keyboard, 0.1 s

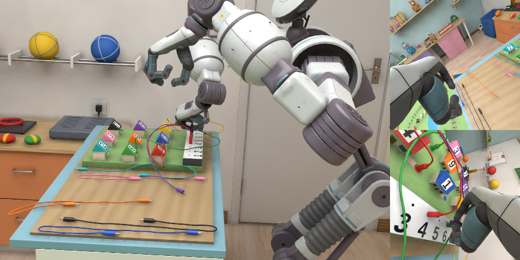R 15 580 1979, 23 76 60, -94 1 34, 0, tips 24 44 133, 27 70 136, 9 56 80. L -62 282 1354, 0 100 0, 99 0 -11, 8, tips 24 -39 133, 26 -79 135, 9 -54 93. Base. Camera 688, 1 28 96, 100 -5 0

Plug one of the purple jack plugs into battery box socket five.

R> a1 f5 s3
